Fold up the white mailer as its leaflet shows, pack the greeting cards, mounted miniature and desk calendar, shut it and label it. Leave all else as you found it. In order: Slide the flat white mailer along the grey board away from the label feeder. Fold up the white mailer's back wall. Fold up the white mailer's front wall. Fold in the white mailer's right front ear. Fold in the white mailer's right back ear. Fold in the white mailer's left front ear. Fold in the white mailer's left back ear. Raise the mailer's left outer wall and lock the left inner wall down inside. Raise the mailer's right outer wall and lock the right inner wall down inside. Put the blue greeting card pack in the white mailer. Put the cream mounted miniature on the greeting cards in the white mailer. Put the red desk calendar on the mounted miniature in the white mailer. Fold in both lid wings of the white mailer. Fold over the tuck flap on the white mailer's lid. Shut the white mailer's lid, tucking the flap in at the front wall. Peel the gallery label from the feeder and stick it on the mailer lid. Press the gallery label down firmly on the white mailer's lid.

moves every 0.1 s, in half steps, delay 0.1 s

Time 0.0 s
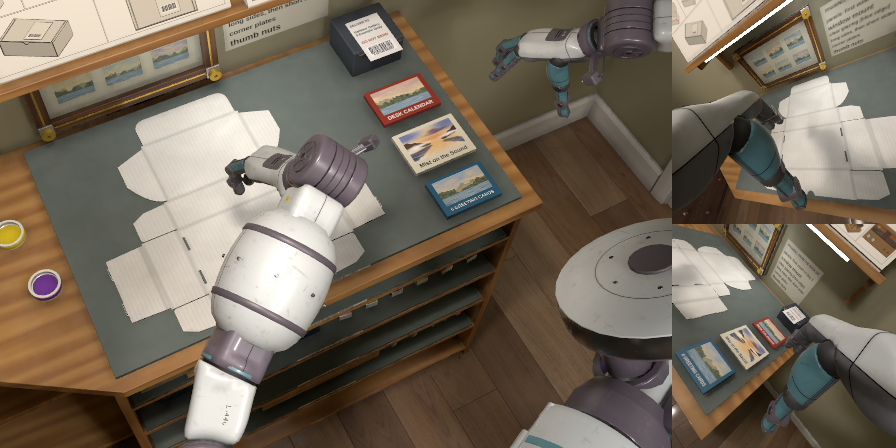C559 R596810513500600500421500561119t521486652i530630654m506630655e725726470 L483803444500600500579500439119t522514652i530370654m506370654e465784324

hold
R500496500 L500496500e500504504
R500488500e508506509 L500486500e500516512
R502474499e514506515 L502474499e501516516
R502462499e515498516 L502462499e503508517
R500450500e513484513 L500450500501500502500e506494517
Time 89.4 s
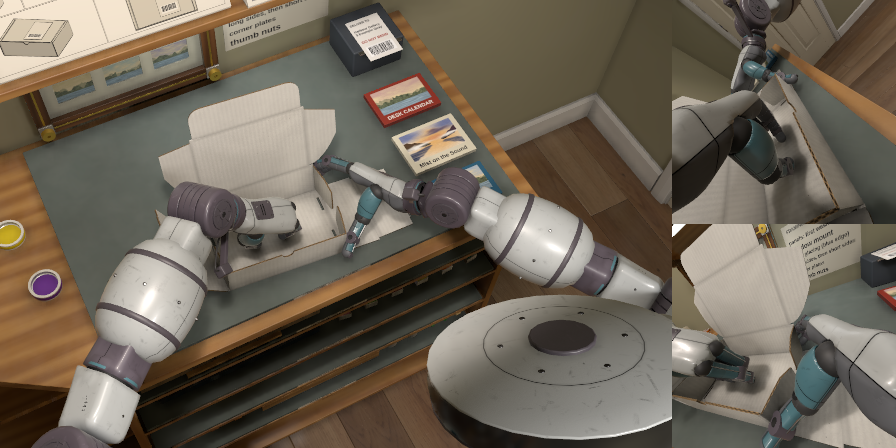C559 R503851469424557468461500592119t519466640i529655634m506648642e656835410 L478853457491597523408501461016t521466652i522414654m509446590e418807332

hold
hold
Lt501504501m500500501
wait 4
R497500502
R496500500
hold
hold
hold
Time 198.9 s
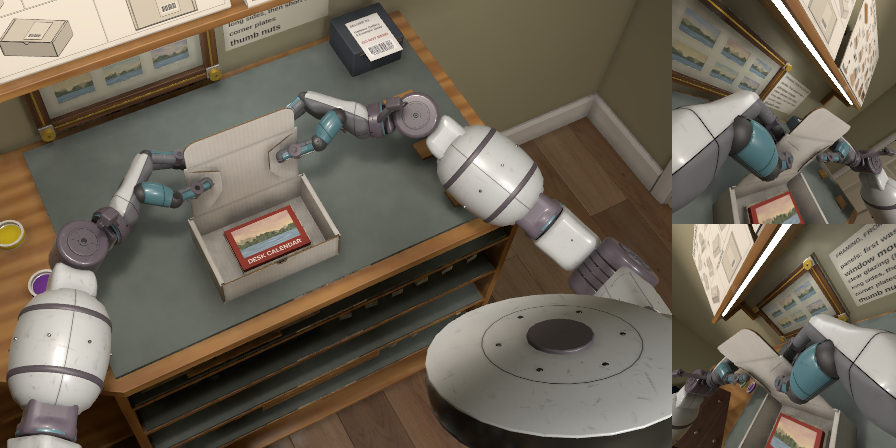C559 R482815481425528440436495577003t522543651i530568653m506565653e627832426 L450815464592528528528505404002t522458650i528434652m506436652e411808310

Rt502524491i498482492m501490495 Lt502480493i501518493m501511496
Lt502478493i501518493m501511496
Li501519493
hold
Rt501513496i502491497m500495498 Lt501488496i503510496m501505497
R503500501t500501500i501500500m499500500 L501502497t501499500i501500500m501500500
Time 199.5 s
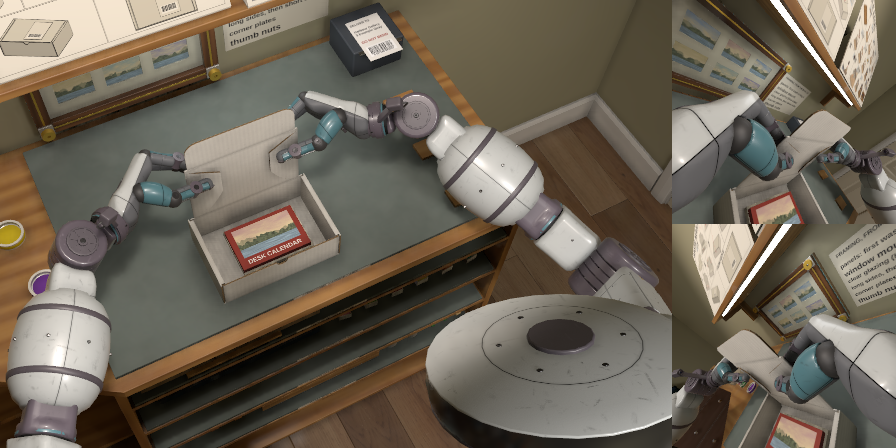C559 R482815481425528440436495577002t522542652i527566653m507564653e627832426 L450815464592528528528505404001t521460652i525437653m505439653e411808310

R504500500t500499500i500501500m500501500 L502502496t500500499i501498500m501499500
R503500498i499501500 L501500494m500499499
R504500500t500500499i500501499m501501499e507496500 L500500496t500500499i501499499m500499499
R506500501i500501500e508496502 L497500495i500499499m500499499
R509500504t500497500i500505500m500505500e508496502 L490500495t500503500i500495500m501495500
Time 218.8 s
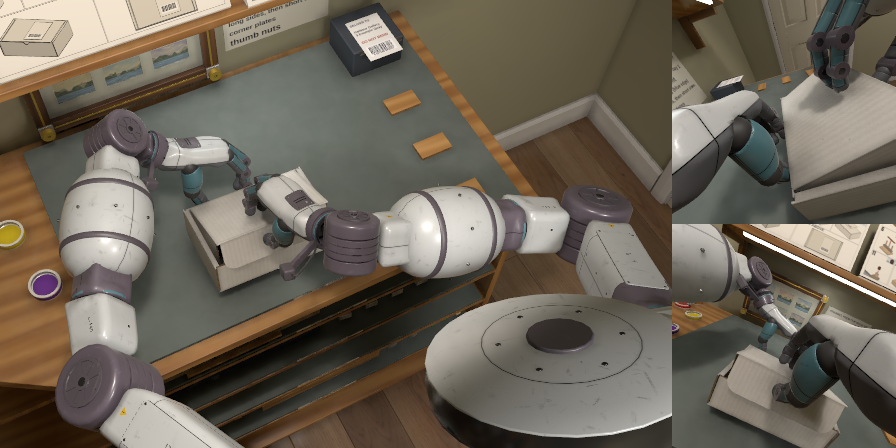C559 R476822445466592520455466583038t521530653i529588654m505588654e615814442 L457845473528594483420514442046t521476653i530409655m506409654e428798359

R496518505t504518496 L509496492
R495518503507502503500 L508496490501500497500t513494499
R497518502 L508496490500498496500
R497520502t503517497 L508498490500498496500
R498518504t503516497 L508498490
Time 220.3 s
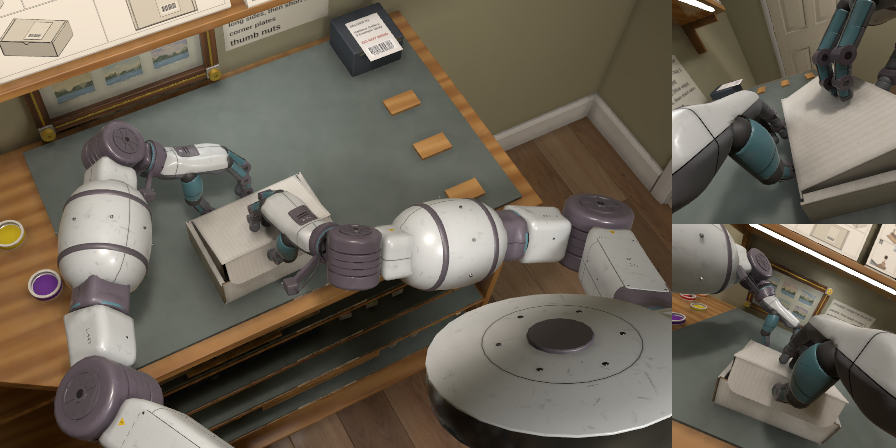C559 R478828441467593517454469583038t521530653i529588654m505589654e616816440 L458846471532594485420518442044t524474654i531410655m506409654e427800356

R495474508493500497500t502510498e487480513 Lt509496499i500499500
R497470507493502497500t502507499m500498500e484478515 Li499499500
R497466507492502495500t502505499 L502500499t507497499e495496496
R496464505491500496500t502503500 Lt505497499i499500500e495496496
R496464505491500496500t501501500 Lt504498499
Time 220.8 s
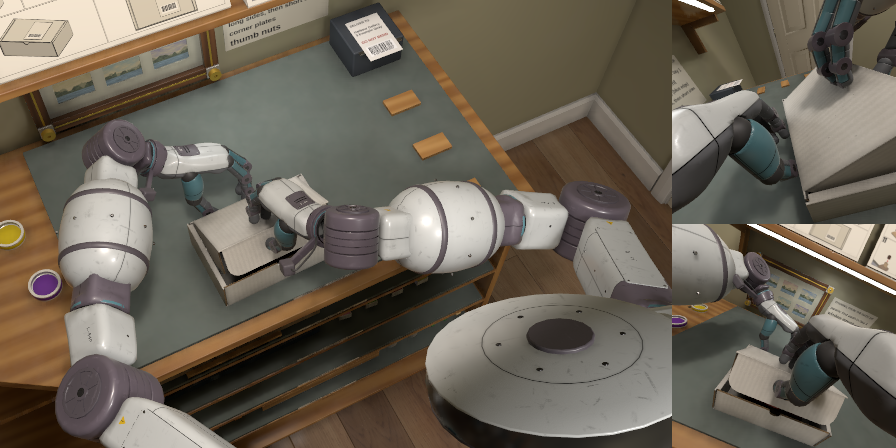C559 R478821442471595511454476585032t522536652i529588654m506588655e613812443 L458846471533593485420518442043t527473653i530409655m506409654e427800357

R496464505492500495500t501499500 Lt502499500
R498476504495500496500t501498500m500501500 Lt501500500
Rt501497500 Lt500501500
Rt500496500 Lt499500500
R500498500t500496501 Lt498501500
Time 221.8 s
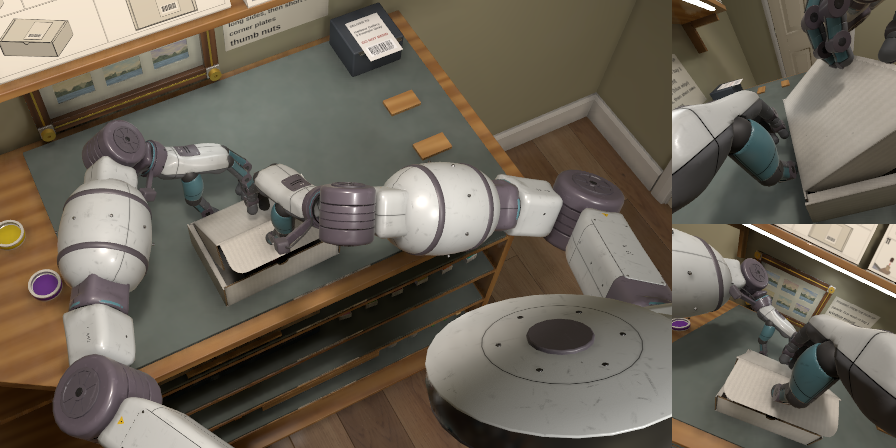C559 R477815442474596505453482586040t522528653i529588654m506589655e609808445 L458846471533593485421518442044t523474653i530409655m506409654e427799356

hold
Rt500501500
hold
R500502500t500496500i500504500m500504500
R503504498t499494500i500505500m500505500 L502498499499498503500
R504504495 L503498498499496506500
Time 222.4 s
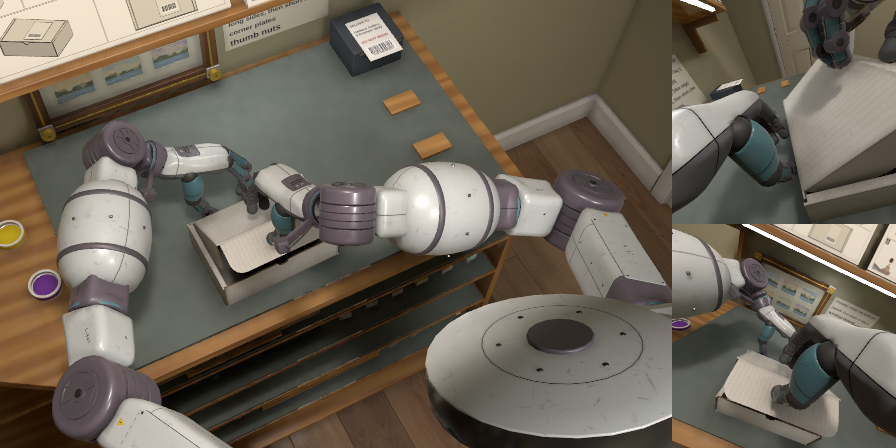C559 R478815442474596505453482586047t521524653i529591654m506592655e609808445 L459846471532593485421518441045t521474653i530409655m506409654e427800356

R506504494500498500500t500496500 L502498496497496507500
R505504492t500499500 L502498496
R506506494t500501500
R505510492501498502500 Lt501501501
R505516492504498502500
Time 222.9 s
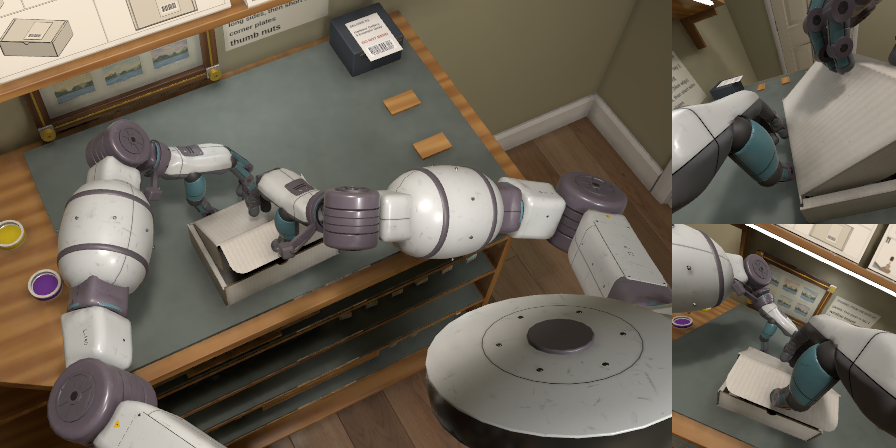C559 R479816440473596505452482586051t521522653i529593654m506593655e611809445 L459845470530594484421515440045t521474653i530409655m506409654e426799355

R506520491508500505500t500501500
R505524492511500507500
R505528492515500509500t500501500
R504528495522500512500e528520485
R501524497523500514500t500502500e528518485
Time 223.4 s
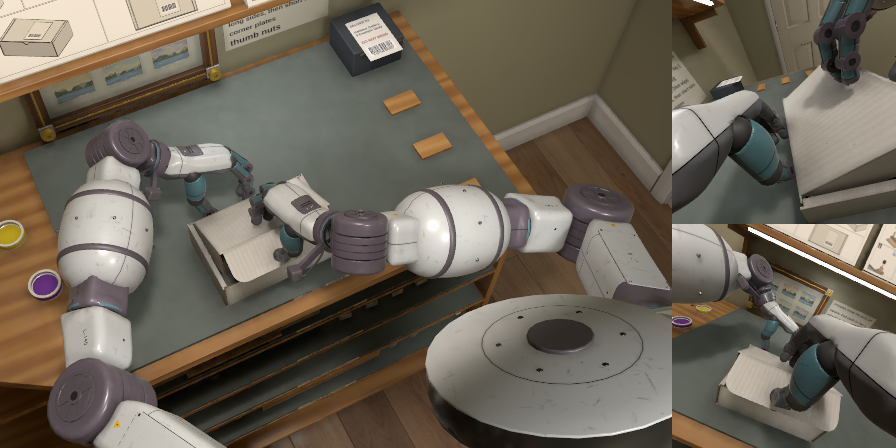C559 R480822439467593516453469583051t522522653i529593654m506594655e616814441 L459845470530594484421515440045t521474653i530409655m506409654e426799355

R498522504522500512500
R494520509518500510500
R491516515511500507500 Lt502501500
R490510518t500503500
R490506521500500500500
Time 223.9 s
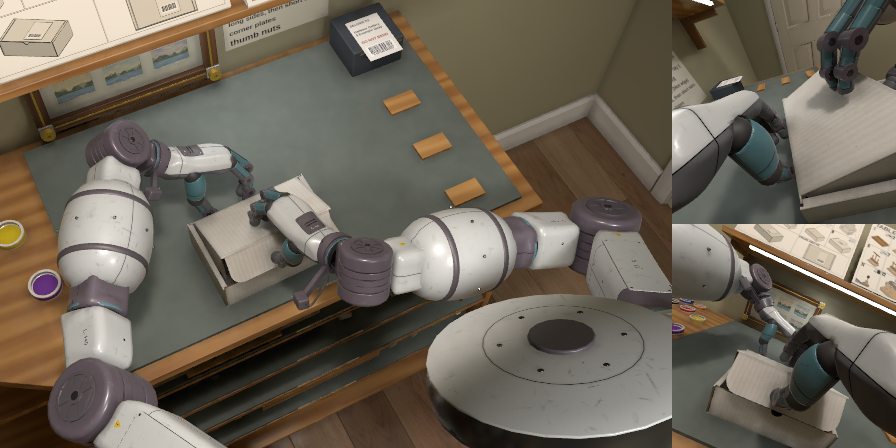C559 R478826441461588527456456578052t521521653i529593654m506594655e620817439 L459845470530594484421515440045t521475653i530409655m506409654e426799355

R490504521497500499500
R490504521493500497500t500504499 Lt502501500
R492504517t500505499
hold
R496502505t500506500
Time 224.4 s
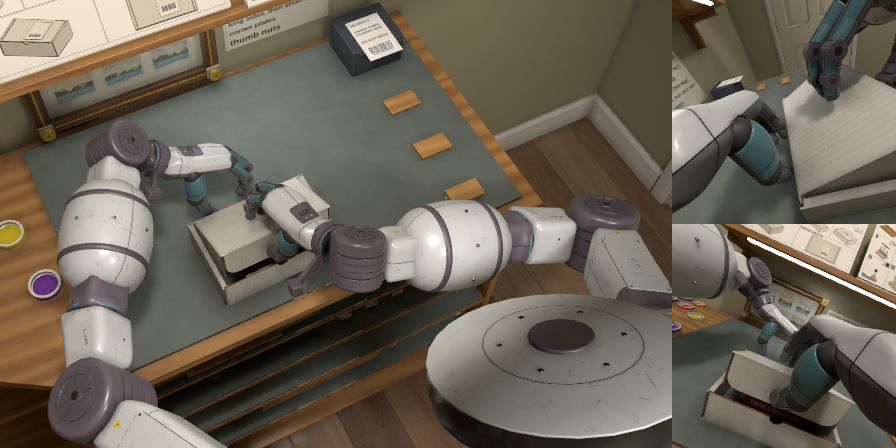C559 R476826444462589524455459580052t522521653i529593654m506594655e619816440 L459845470530594484421515440045t521475653i530409655m506409654e426799355

R498502504500500500500 Lt503501500
hold
hold
hold
Rt500505499
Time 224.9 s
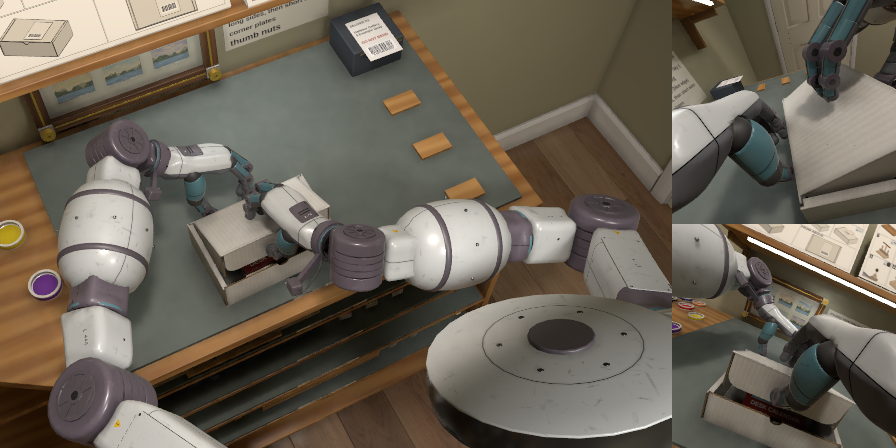C559 R476826445462589524455460580050t521522653i529593654m506594655e618816440 L459845470530594484421515440045t521475653i530409655m506409654e426799355

R499504503499500498500 Lt503502500
R499512503495500496500e498496504
R500520500493500497500t500504500e497496502
R502524499496502498500
R502522496t500503500 Lt503501501
R505518492499500498500
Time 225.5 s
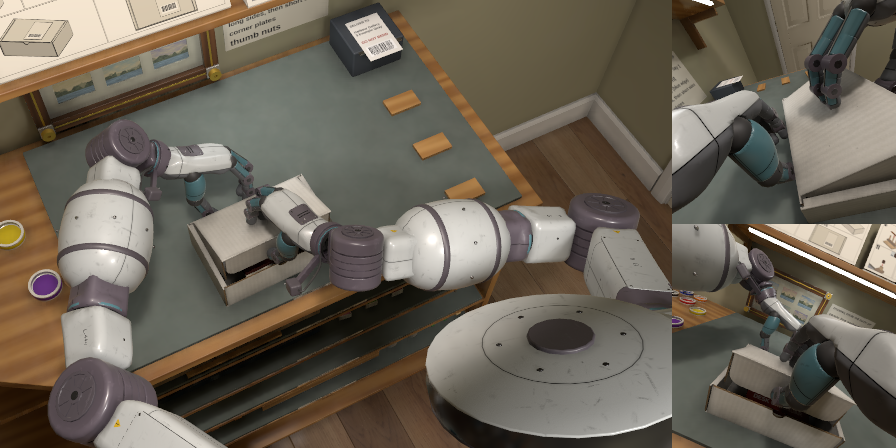C559 R477830444464591521454463581049t521524653i529593654m506594655e619816440 L459845470530594484421515440045t521475653i530409655m506409654e426799355

R506514491495500496500t500503500
R507514489490500495500m500498500
R508514486483500492500 Lt503501500
R509512485478500488500m499494499
R509510485477500486500m499493499
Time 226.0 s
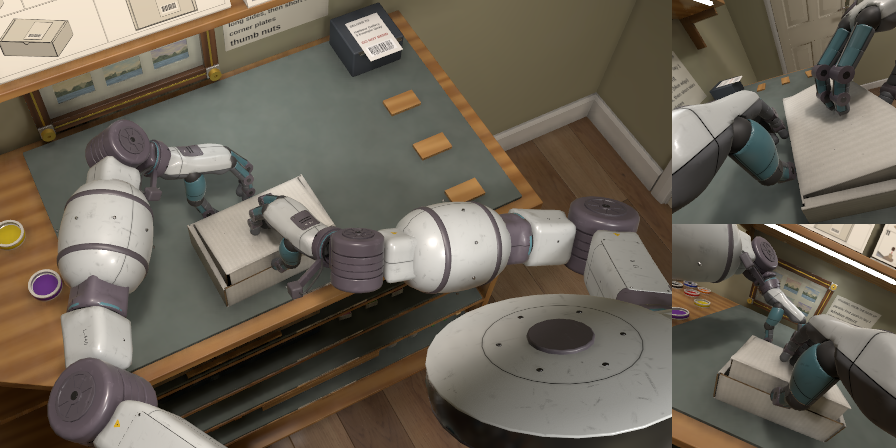C559 R479833440469594512452474584049t521525653i529593654m506596655e618817439 L459845470530594484421515440046t523475653i530409655m506409654e426799355

R508512486477500486500t500499500e486490509
R506516487477500486500t500497500m500495499e488490507
R505518492475500487500 Lt501500500
R504514495479500490500t500498500
Rm500499500 Lt500499500
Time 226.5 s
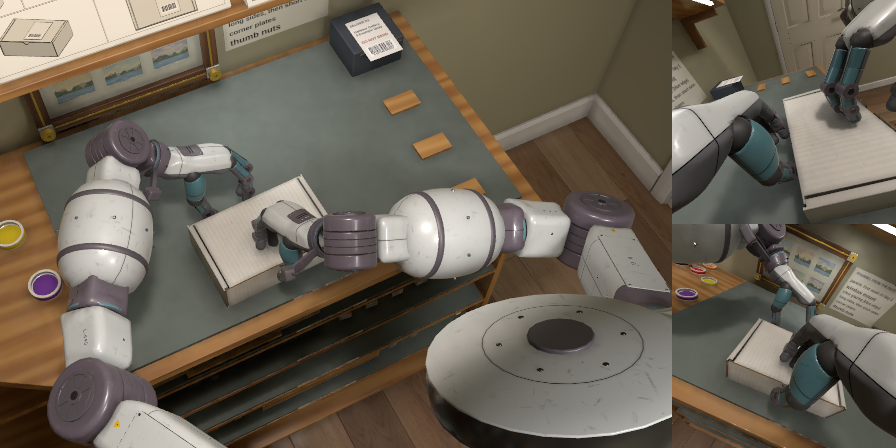C559 R481836437479598493451495587048t521523653i529593654m506591653e615815441 L459845470530594484421515440046t523476653i530409655m506409654e426799355

R501508497m500500501
Lt499500500
Lt499500500
R502500499m500500502 L493494504501500502500
R507484503m500501502 L480482510502498503500
R517464513 L466462510505498504500
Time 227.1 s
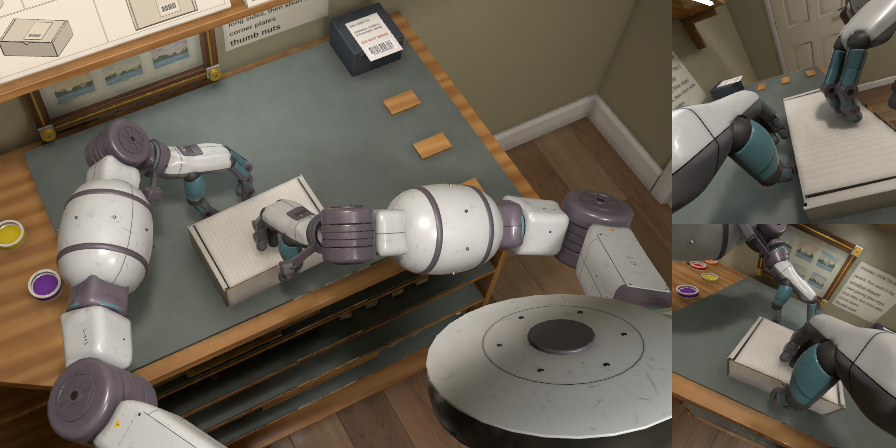C559 R481835437480598492450497587049t521523653i529593654m506592655e615815441 L457844471529594485422514440045t522475653i530409655m506409654e425798355

R533446526500502500500m500501500 L457440496509498506500
R547446544504502500500e545462519 L456424476512498511500
R556460562510502501500e563462514 L462418458512498516500
R558474580515502502500m500500499e575468507 L471422443509496522500
R557490587517502504500e580476499 L483434425504496528500
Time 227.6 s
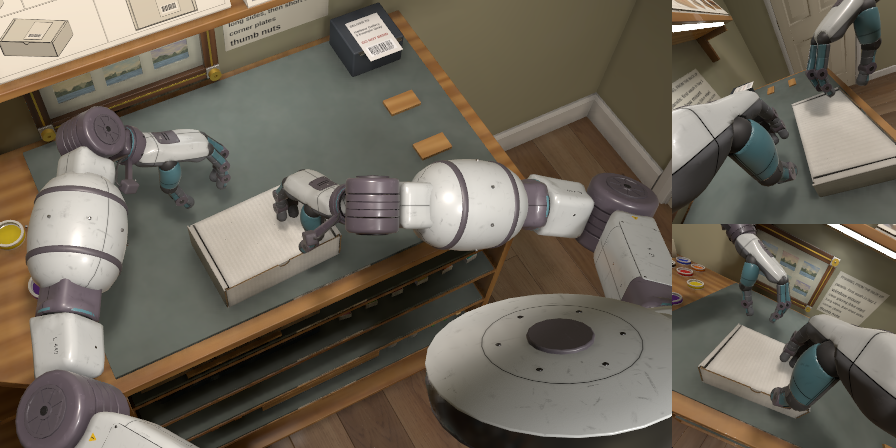C559 R493824449480598499452491587050t521523653i529593654m506593655e627807444 L447826465518598494421510439045t522475653i530409655m506409654e415790344

R556494592519502504500e579478495 L495442413500496533500e443452418
R557496594519504504500e577478491 L499448406497496537500e450448421
R557496594519504504500e573478489 L501456419498496530500e463456438
R556498592519504504500e570480487 L502478454498498515500
R554498593519504504500e566482484
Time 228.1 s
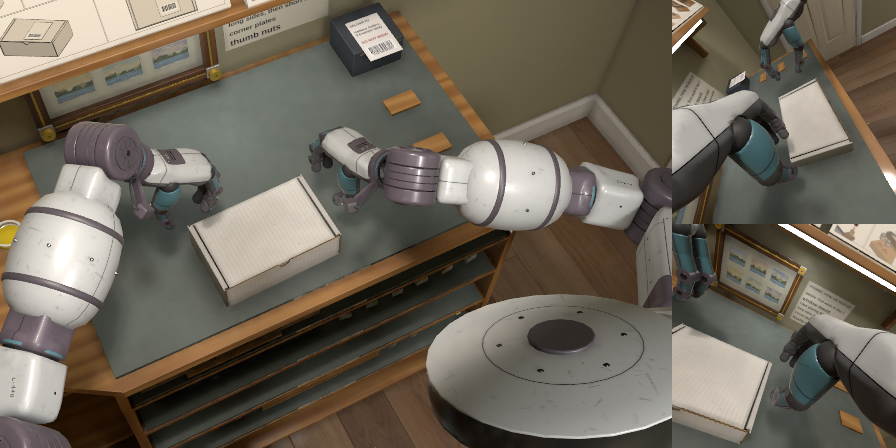C559 R507823474476596515454475585049t521523653i529593654m506593654e646801442 L445814445492600495424490436045t522475653i530409655m506409654e404780327

R554498596519504504500e561482485
R556498595519502504500e558482482
R556498592519502504500e555486482
R556492592520504506500e548484482
R556496592520504506500e543488482
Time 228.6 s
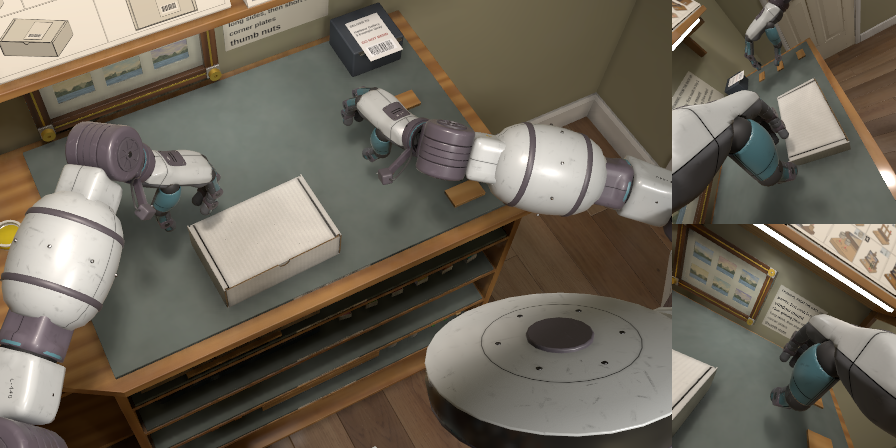C559 R520822496474592530457461582049t521523653i529593654m506593654e658797439 L445815446492600494423490436045t522475653i530409655m506409654e404780327

R554496593522504505500e539490483
R554502593519504504500e533494484
R556498595519504504500e529494486
R556498592519502504500e525498487
R556498592521502503500e520500487
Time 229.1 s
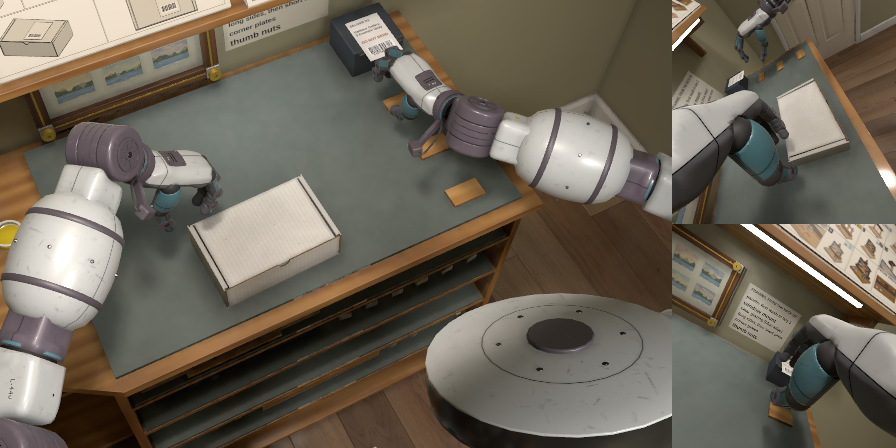C559 R535821523471583547462445574049t521523653i529593654m506593654e669794434 L445815445492600494423490436045t522475653i530409655m506409654e404780327

R554496593522504505500
R544498576517504504500
R526502541508502502500
hold
hold
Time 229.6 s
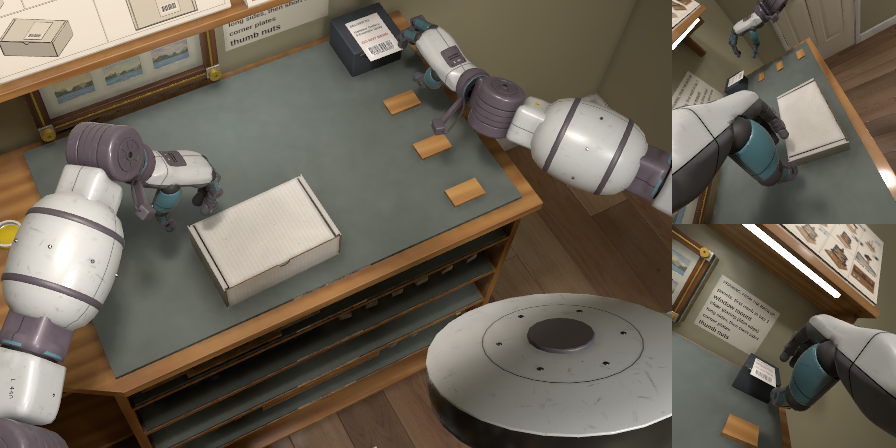C559 R544820539470577556464436568050t521523653i529593654m506593654e670795433 L445815446492600494423490436045t522475653i530409655m506409654e404780327

hold
hold
hold
Rt500496501i500505501m500496499
Rt500486502i498516502m500480487
Rt500474501i495526501m501466466
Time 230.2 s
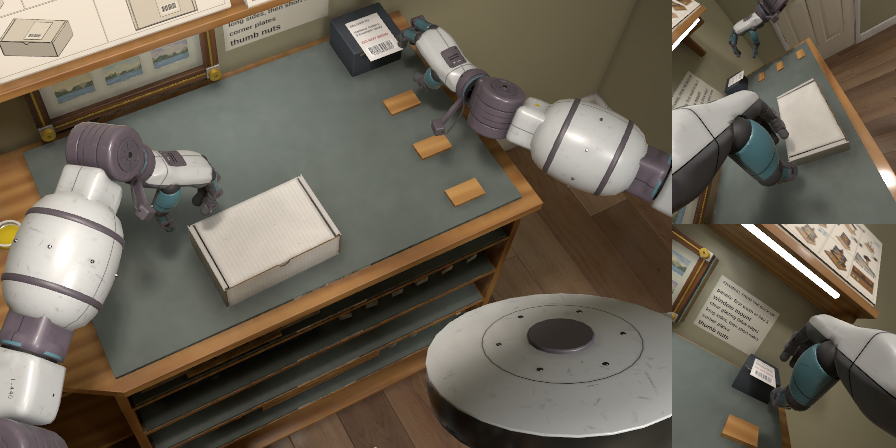C559 R544820539471577557465436568052t521521654i529596655m506590653e670795432 L445815446492600494423490436045t522475653i530409655m506409654e404780327

Rt501472499i493525499m502470453
Rt500477497i494520496m502483460
Rm501495474
hold
Rt500499500m500500494
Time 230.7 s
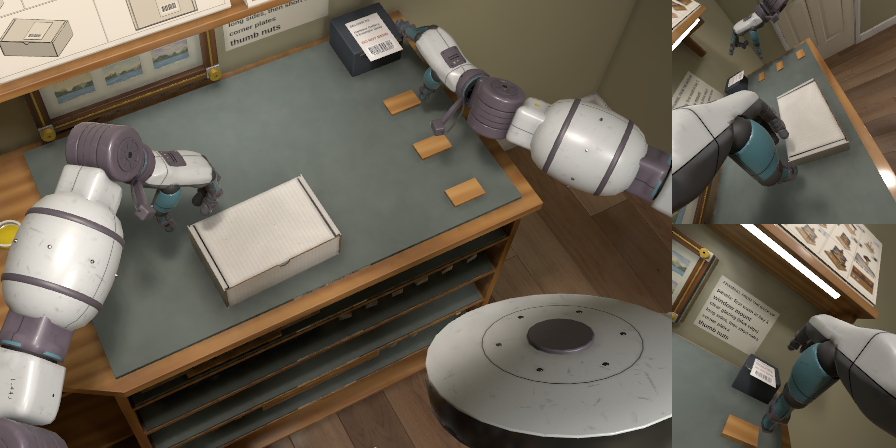C559 R544820538471577557465436568085t521487652i522629653m508555597e670795432 L445815445492600494423490436045t522475653i530409655m506409654e404780327

hold
Lt499503501i499495501m500504498
Lt499514502i497483502m501520486
Lt499527501i494475501m502532465
Lt500530498i493469497m502528453
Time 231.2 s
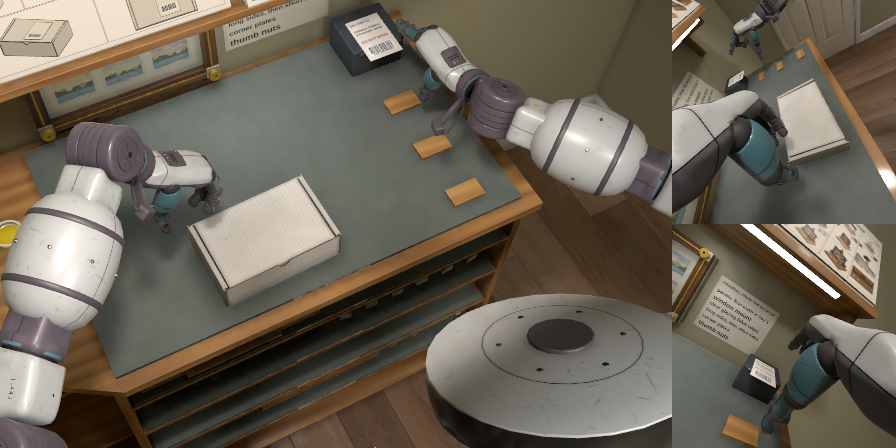C559 R544820538471577557465436568085t521486652i521630653m508555593e670795432 L445815445492600494423490436053t521484655i528398657m506423645e404780327

Lt501525496i495478496m502515460
hold
Lm500503491
Lt500502500m500500493
Lm500500495
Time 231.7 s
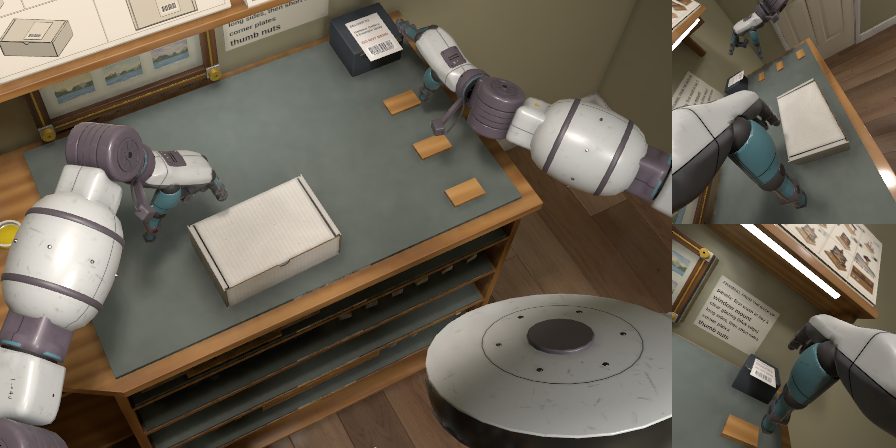C559 R544820538471577557465436568085t521486652i521630653m508555593e670795432 L445815445492600494423490436084t522514652i522371653m508446597e404780327

hold
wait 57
Rt500503501i500498501 Lt500494502i500508502
Rt500507502i500495502 Lt500491502i500511502
Rt500510501i500492501 Lt500488501i500513501
Rt500511500i500490501 Lt500488500i500511500
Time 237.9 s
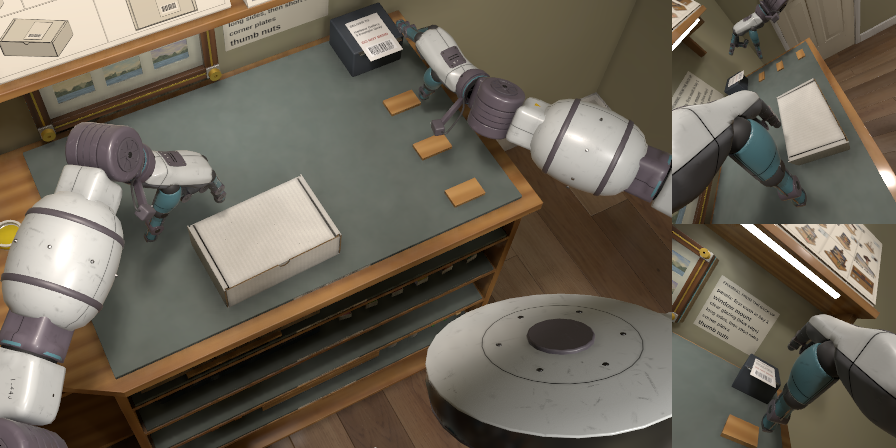C559 R544820538471577557465436568082t521489653i522627653m508555593e670795432 L445815445492600494423490436077t522509653i522378655m508446593e404780327

Rt500510500i500491500 Lt499491500i499510500
Rt500510500i500493499 Lt499491500i499510500
Rt500510500i500493499 Lt500491500i500511500
Rt500511500i500491500 Lt500490500i500511500
Rt500511500i500490500 Lt500491500i500511500
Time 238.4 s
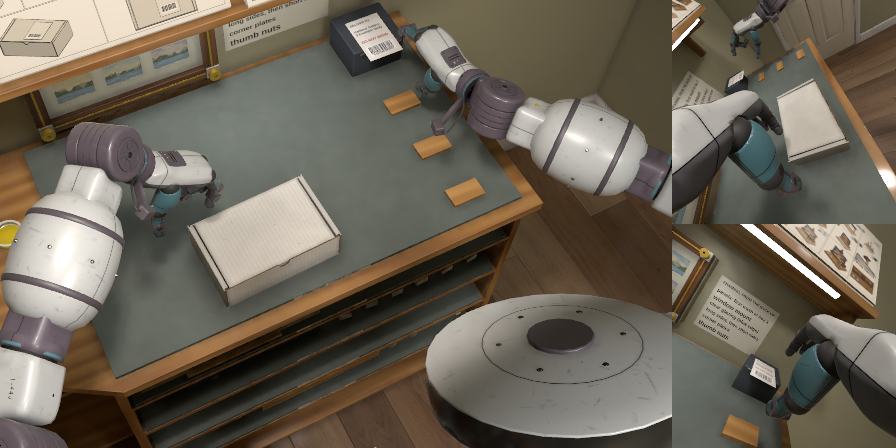C559 R544820538471577557465436568057t521506653i522612655m508555593e670795432 L445815445492600494423490436051t521493654i521396655m508446593e404780327

Rt500510500i500489500 Lt500491500i500510500
Rt500509500i500489500 Lt500491500i501511500
Rt500509500i500489500 Lt500491500i501511500
Rt500509500i501489500 Lt500490500i501507500
Rt500509500i501489500 Lt500490500i501505500
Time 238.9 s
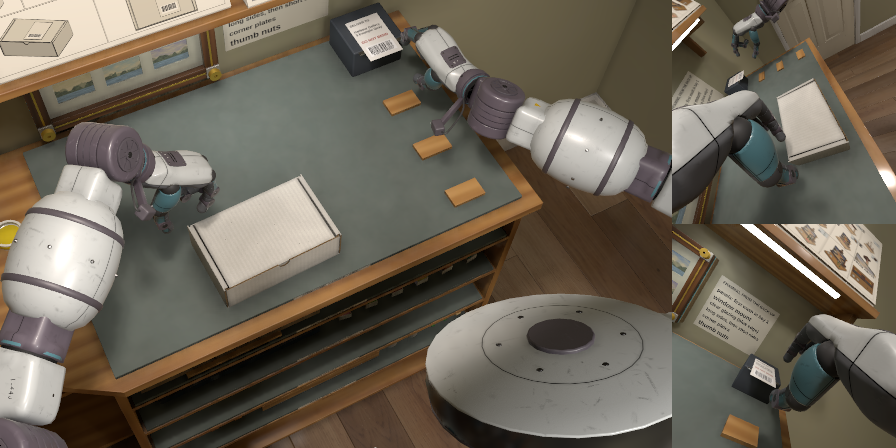C559 R544820538471577557465436568031t521523654i522593655m508555593e670795432 L445815445492600494423490436027t521477654i522414655m508446593e404780327

Rt500509500i500494500 Lt500489500i500504500
Rt500503500i500495500 Lt501494498i501509498m500500499
Rt500504500i500496500 Lt500499500i500501500m500499500
Rt500503499i500495499m500500499 Lt500498500i500499500
Rt501511497i502488497m500500497 Lt501492499i501506499m500500499
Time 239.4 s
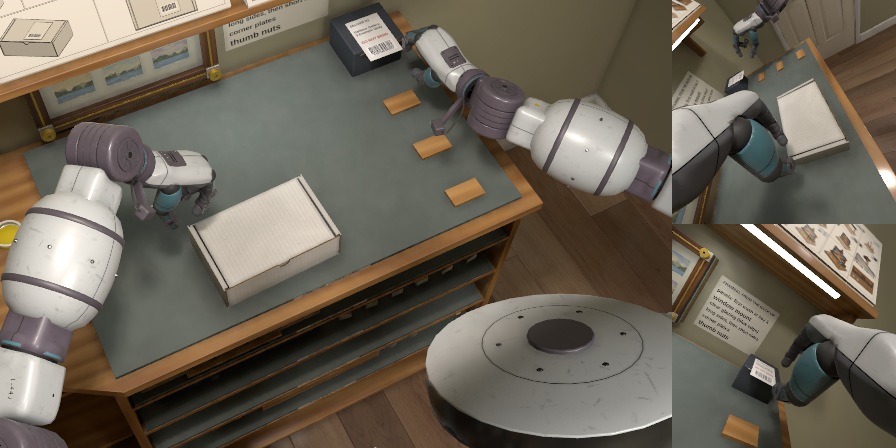C559 R544820538471577557465436568017t521532654i523583655m508555593e670795432 L445815445492600494423490436014t521467653i523420654m508446592e404780327

Rt500501500i500499500m500499500 Lt500499500i500499500m500501500
Rt500504499i500496499m500500499 Lt499500500
Rt499496501i499506501m500500502 Lt499503501i499496501m500500501
R496506505504500502500
R485532529514500508500t500497501m500500501
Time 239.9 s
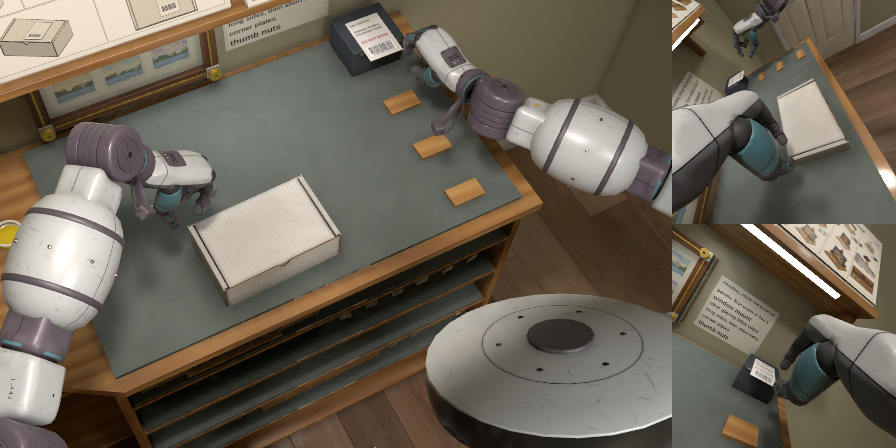C559 R544820539471577557465436568010t521536652i523579654m508554592e670796432 L445815445492600494423490436012t521465653i523419655m508446593e404780327

R473560550526500514500i500502501
R469576560529500515500
R472568556527500513500e414622462
R477552546520500509500e421594469
R481538533512500504500
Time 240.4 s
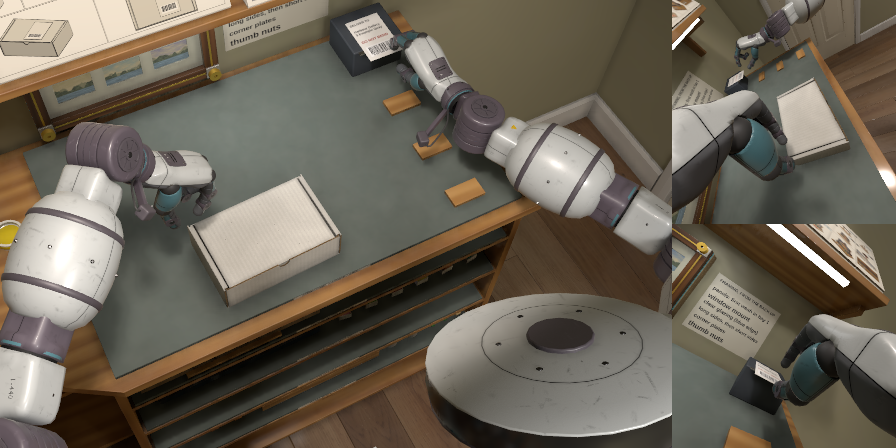C559 R538832550464563569471422556014t521534653i523583655m508554593e657817427 L445815446492599494423490436012t521465654i523419655m508446593e404780327

R485524529507502503500
R486516526
R486510523501500502500
R490504521
R494504513
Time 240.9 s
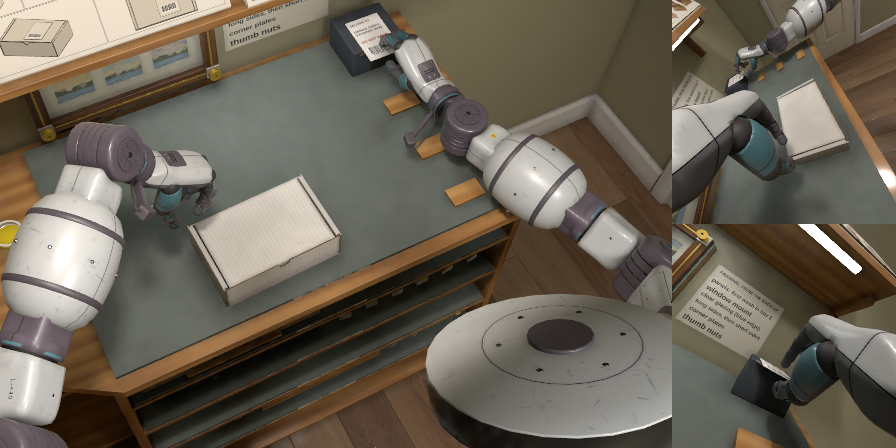C559 R534838558462558572473418551014t521534653i523583655m508554593e642828425 L445815446492599494423490436012t521465654i523419655m508446593e404780327

R498500504
hold
hold
hold
hold
Rt500504500i500496500
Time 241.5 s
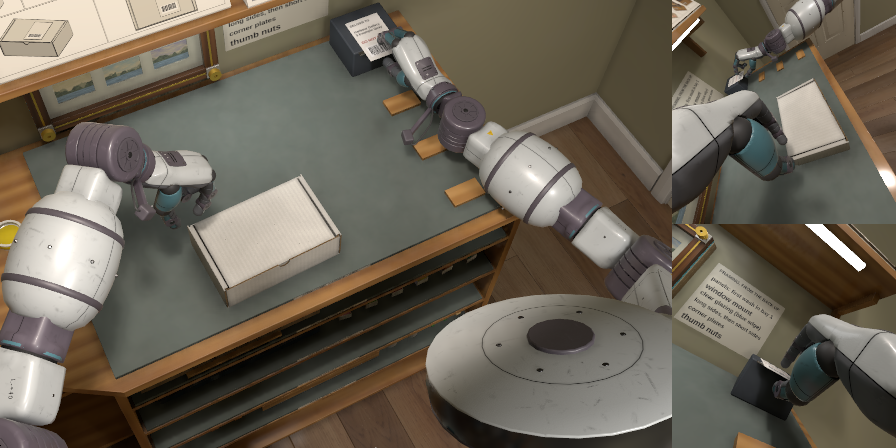C559 R533838559462558572473418551014t521534653i523583655m508554593e642828425 L445815445492600494423490436012t521465654i523419655m508446593e404780327

Rt500505500i500494500
Rt500505500i500494500
Rt500504500i501494500
Rt500504500i501494500
Rt500504500i501494500
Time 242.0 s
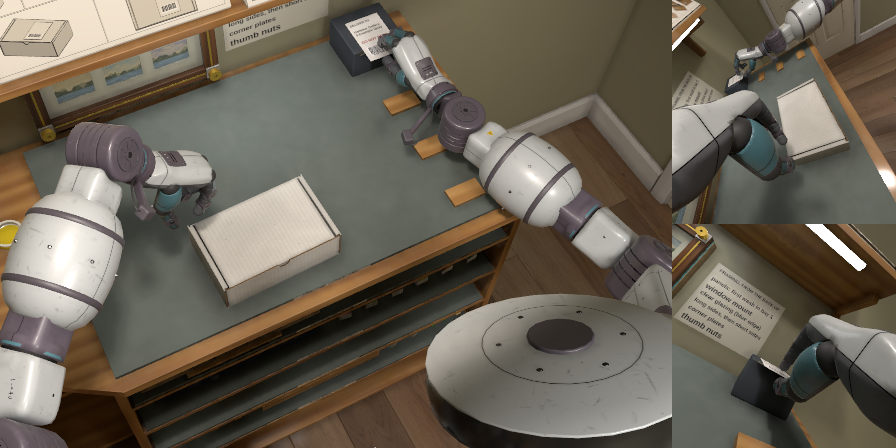C559 R533838559462558572473418551004t522540653i524575655m508554593e642828425 L445815445492600494423490436012t521465654i523419655m508446593e404780327

Rt500504500i501494500
Rt500504500i501494500
Rt500504500i501494500
Rt500505500i500499500
Rt500506500i500499499
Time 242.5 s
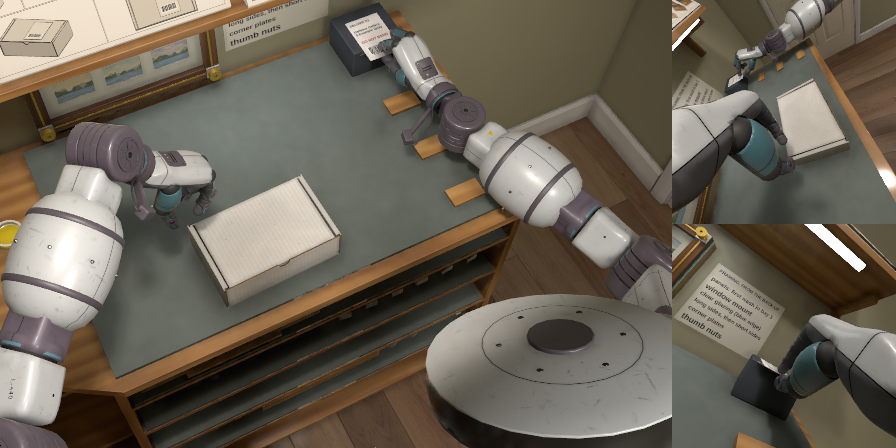C559 R533838559462558572473418551000t522544654i525568656m508554593e642828425 L445815445492600494423490436012t521465654i523419655m508446593e404780327

Rt500505498i501493498m500500499
Rt501508497i502487496m500500496
Rt501510496i503483495
Rt501511496i502485495m500500496
Ri502486495m500500496
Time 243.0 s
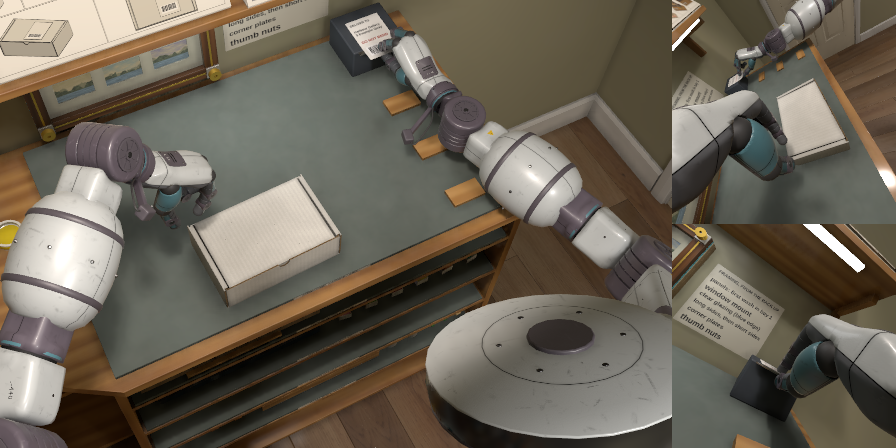C559 R534838559462557573474418551000t522546653i526567656m508554589e642828425 L445815445492600494423490436012t521465654i523419655m508446593e404780327

Rm500500496
Rm500500496
Rm500500496
Rm500500496
R498500501m500500496
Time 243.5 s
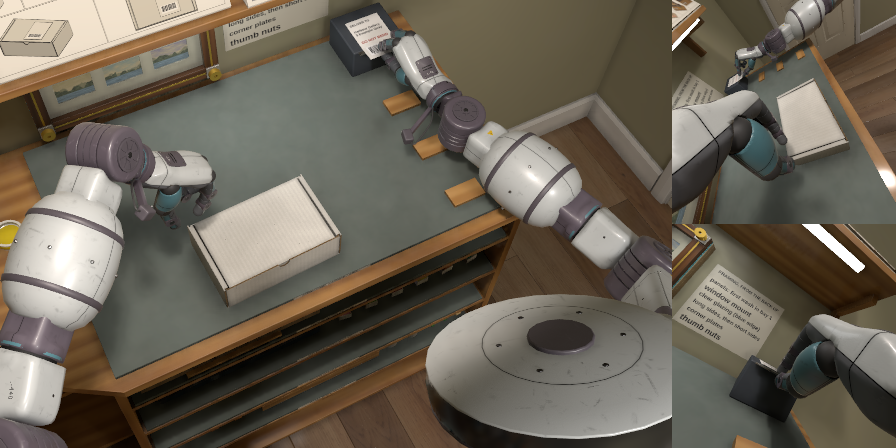C559 R533837559462557573474418551000t522547653i525566655m508555583e641828425 L445815445492600494423490436012t521465654i523419655m508446593e404780327

R496486505
R495472510m500501498
R492464514
R491462515
R492460517e503464527
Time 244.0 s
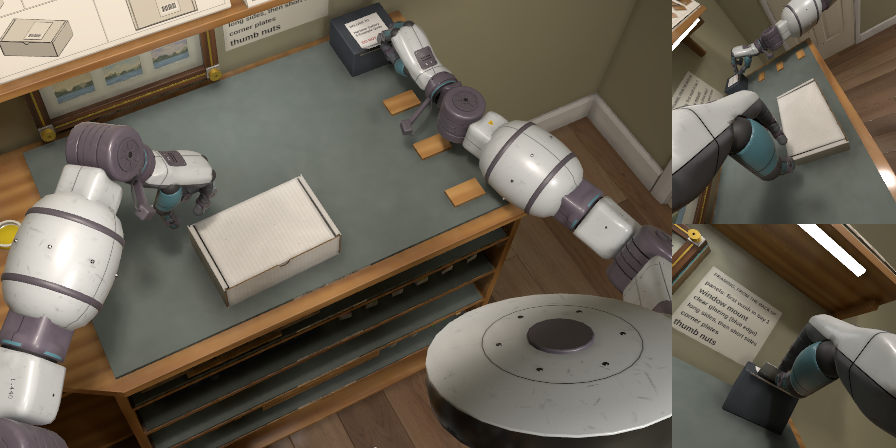C559 R532831562462558572473418551000t522549652i526564655m508556579e642823429 L445815446492599494423490436012t521465654i523419655m508446593e404780327

R490458518e501464528
R491460520e497466525
R492464517e498470523
R494458516e499468522
R497456507e509468518
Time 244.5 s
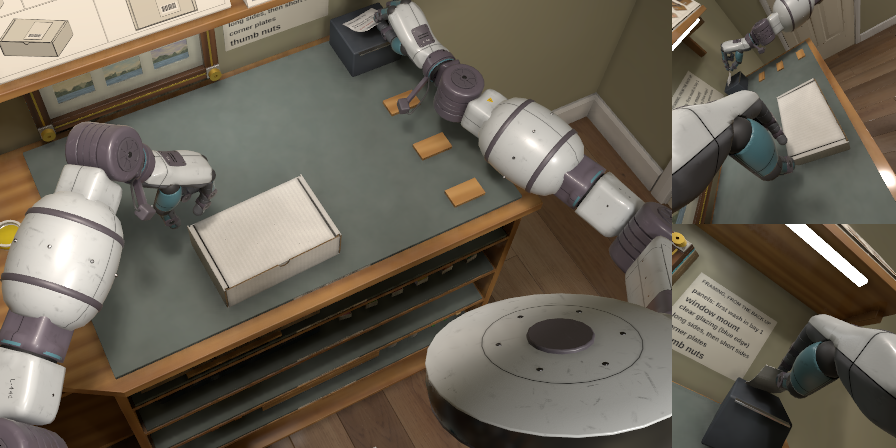C559 R530822566462558572473418551000t522549652i526564655m508556579e642816435 L445815446492600494423490436012t521465654i523419655m508446593e404780327

R502452496e519468514
R510456479e535472506
R520466461e549478495
R530476446e561484485
R537484432e569490475
